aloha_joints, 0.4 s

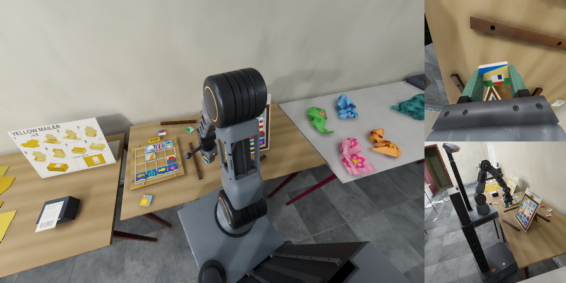R joints 7 17 138 -1 24 -107, 357 -37 105, 0 -1 -100, 98 21 0, 48. Torso joints 584. Base. Camera 5 131 753, 53 -29 -80, -48 -88 0
[0.117, 0.304, 2.417, -0.025, 0.419, -1.874, 0.51, 0.584, 0.000, 0.000, 0.000]

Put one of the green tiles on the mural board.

[-0.232, 0.449, 2.192, -0.009, 0.498, -1.953, 0.46, 0.584, 0.000, 0.000, 0.000]
